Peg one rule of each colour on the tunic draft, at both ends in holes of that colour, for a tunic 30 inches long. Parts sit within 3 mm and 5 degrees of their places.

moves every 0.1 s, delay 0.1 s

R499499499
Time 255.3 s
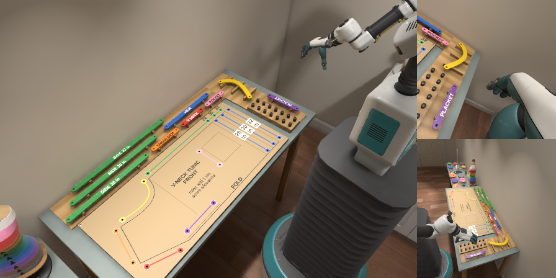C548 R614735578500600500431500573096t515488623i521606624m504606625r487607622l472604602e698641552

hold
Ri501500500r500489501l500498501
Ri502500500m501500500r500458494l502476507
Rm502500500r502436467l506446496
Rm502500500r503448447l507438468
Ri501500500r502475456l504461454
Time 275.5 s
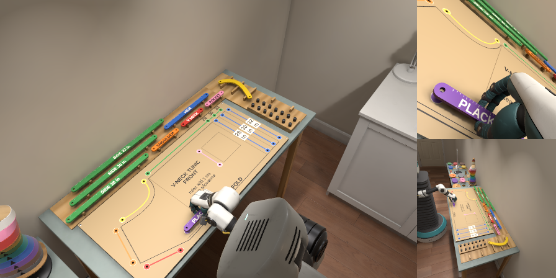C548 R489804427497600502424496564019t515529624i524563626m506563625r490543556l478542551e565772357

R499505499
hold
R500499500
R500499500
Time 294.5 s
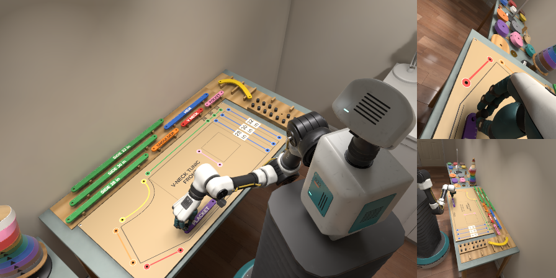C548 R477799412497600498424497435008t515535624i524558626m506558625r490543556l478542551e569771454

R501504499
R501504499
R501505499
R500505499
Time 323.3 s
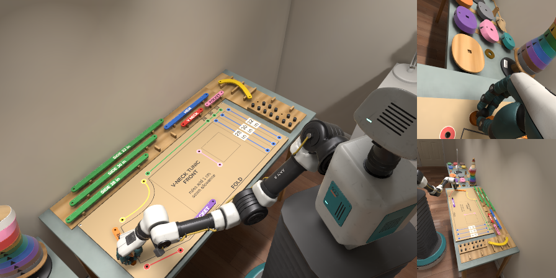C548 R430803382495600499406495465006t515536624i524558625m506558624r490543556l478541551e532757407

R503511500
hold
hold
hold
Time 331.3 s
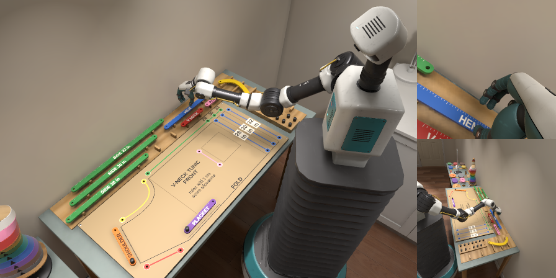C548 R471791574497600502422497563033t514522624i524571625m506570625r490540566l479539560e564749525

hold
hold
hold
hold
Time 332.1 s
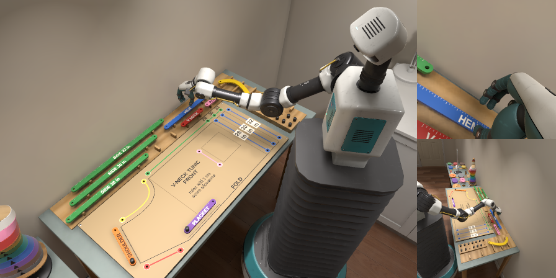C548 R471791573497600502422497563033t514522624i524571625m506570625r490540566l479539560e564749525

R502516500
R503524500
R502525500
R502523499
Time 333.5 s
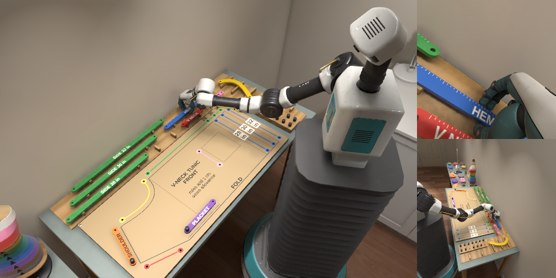C548 R471805574497600502423496564028t515525625i524567626m506568626r490540566l479539560e564749524

Rt500506500i500495500m500494500
Rt500506500i500494500m500495500
Rt500504499i500498499m500498499
Rt501510497i499496499m500496498r500501498l500500499
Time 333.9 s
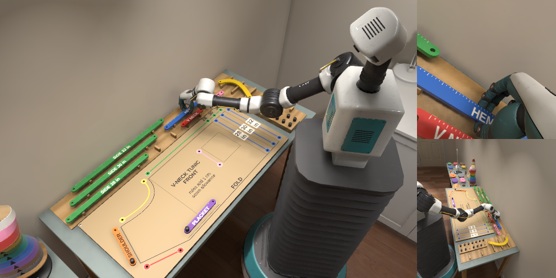C548 R471805574497600502423496564021t515527626i524563626m506563626r490540566l479539560e564749524

Rt501516495i499494498m500494497r500500497l501500497
Rt501516495i499493498
Rt501516495i499491497m499491496r500500497
Rr500500497l501500498
Rl500500498
Rm500492497r500500497l500500498
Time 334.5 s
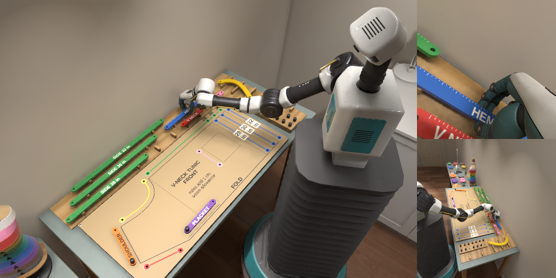C548 R471805574497600502423496564019t515529624i524562625m506563625r490540562l479539556e564749524

R501492499l500500498
R501481499
R505473498500498500500r500501498l500501498
R511472495500495500500
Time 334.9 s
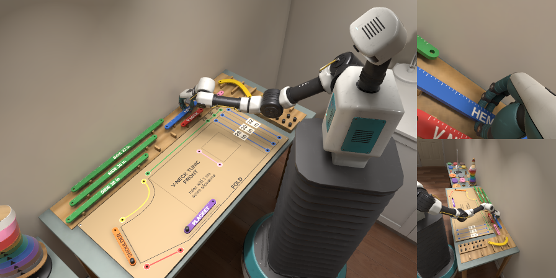C548 R471802574497600502423496564019t515528624i524562625m507563625r491540559l479539554e565749524

R520479492500490500500
R527487489500485500500t502516496r499501499l500501499
R532494487500481500500
R533497487500480500500
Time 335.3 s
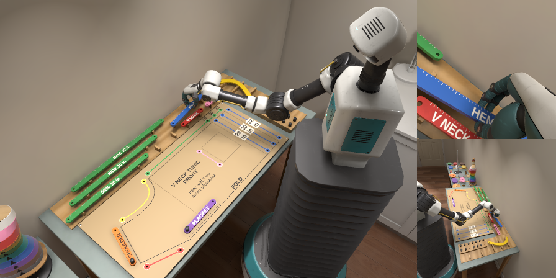C548 R478794571497600502416496554019t515528624i524562625m507563625r490541557l479541552e573756526

R532498487499479500500r500501499l500501499
R532498487499479499500
R532498486500480500500
R532499486500480500500
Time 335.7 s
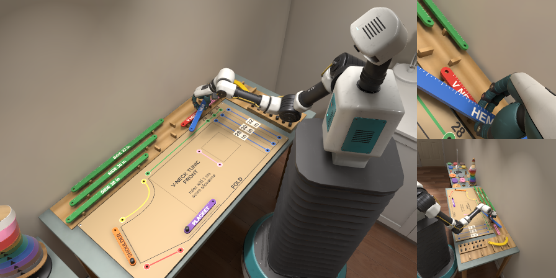C548 R490794566497600501404496528019t515528625i524562625m507563625r490542556l478542551e588763531

R532499487499480500500
R532498488499480500500
R532498487500480500500
R532499487500479500500
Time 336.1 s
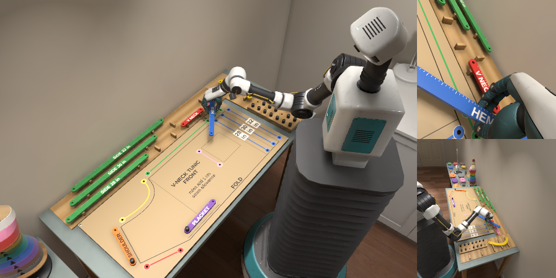C548 R503794561496600500400496501019t515528625i524562625m507563625r490542556l478542551e603764539

R532499487499479499500
R532498487499480499500
R532498487499480500500
R531499488500480500500
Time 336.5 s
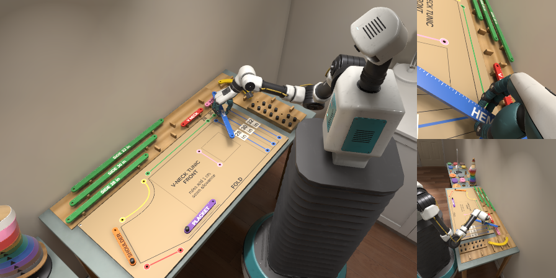C548 R514794557497600499403497476019t515528625i524562625m507563625r490542556l478542551e616761548

R532499488500480500500
R531499487499480500500
R531499487499480499500
R531499488500480499500
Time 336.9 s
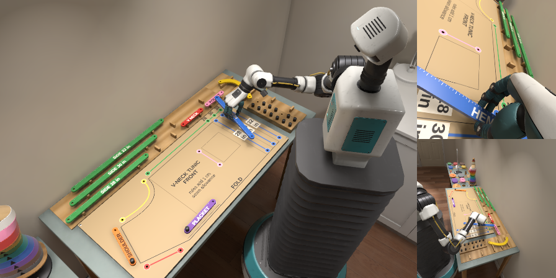C548 R529794552497600499415496447019t515528625i524562625m507563625r490542556l478542551e628752559

R530500488500481500500
R527504488499482500500
R521509491499487500500
R513515494
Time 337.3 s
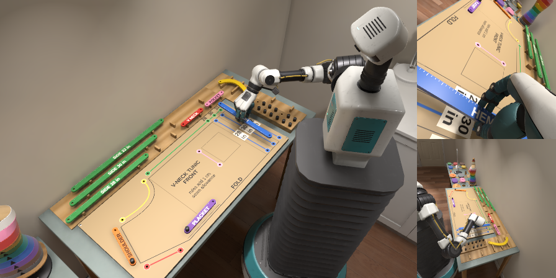C548 R541795547497600498432496427019t515528625i524562625m507563625r490542556l478542551e636742568

R506514497
hold
R500501499
hold
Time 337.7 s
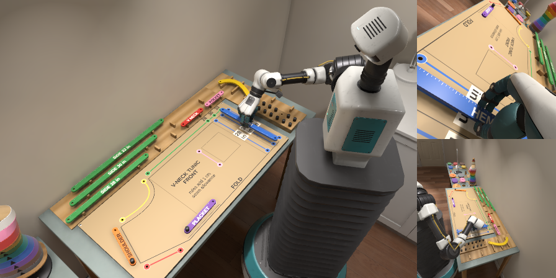C548 R544800546497600497436496423019t515528625i524562625m507563625r490542556l478542551e638743566

hold
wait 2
R499499499
hold
Rt503517495r500501500
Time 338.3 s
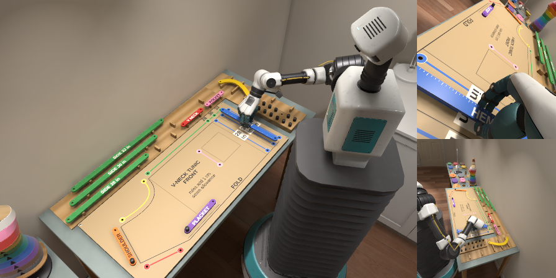C548 R544800546497600497436496423019t515528625i524562625m507563625r490542556l478542551e638743566

R499499499
hold
hold
R499506499501499500500
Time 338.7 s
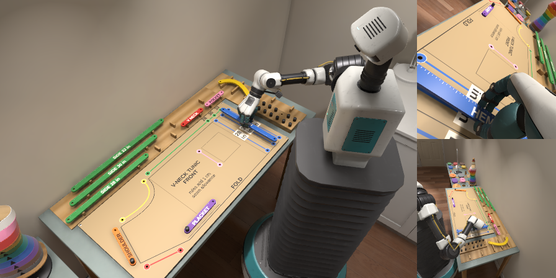C548 R544800546498600497436496423019t516528625i524562625m507562625r490543556l478542551e638744566

R498513499501498500500
R498515499
R499512500
R500507499
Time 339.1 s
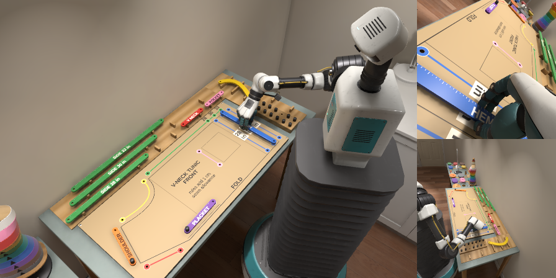C548 R544805546498600497437497422019t516528625i524562625m507562625r490543556l478542551e636748561

R500502499
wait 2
Rt500509498i499496499m500496499
Rt499500500i500499500m500499500
Rt500498500i500502500m500502500
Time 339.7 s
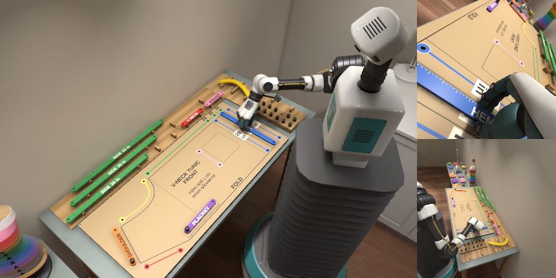C548 R544807546498600498437497422019t516528625i524562625m507562625r490543556l478542551e636750560

Rt500496500i500504500m500504500
Rt500495499i500507499m500507499r500499502l500499501
Rt500497500i500506500r500497503l501498505
Rt499499500r500498506l500499503
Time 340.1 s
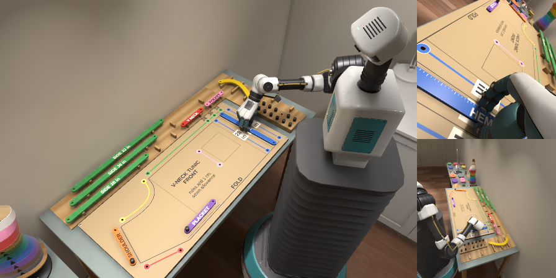C548 R544807546498600498437497422027t516524625i524566625m507567625r490542556l478542551e636750560

Rr500499504l501499506
R500493499i499500500r500500503l500499504
R500482500t500501500r500500502
R501473506500498500500r500500502
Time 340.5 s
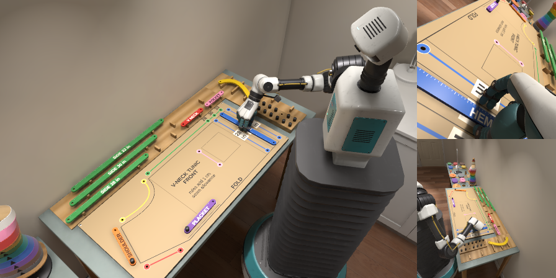C548 R544807546498600498437497422032t515523625i524570626m507570625r490540562l478540556e636749560

R504472516500495499500r500500502l501500501
R508479529500489499500r500500502l501500501
R510489540500484499500r500500502
R511495548500481500500
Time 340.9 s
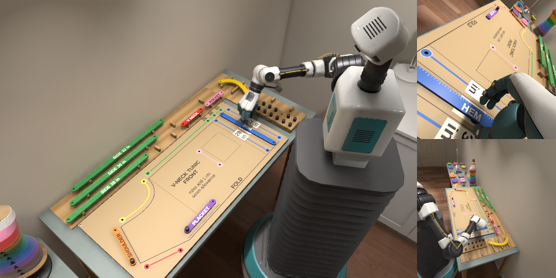C548 R546797552499600498443497418031t515524625i523570625m507570625r490540564l479539559e636734573

R513497550500480500500
R513498549500479500500
R513498546500480500500
R511501537500484500500
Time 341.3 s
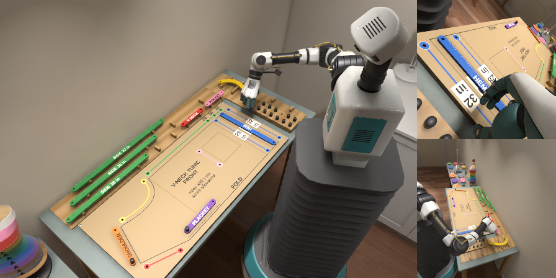C548 R550796572499600497467497406031t515524625i523570625m507570625r490540566l479539559e630728577

R508504525500489499500
R504505513500494499500
hold
R501500500501499500500
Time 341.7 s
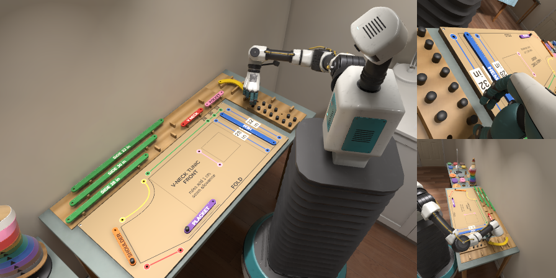C548 R553797584499600496483496401031t515524625i523570625m507570625r490540566l479539559e623733575

hold
hold
R500498499
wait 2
R500498499
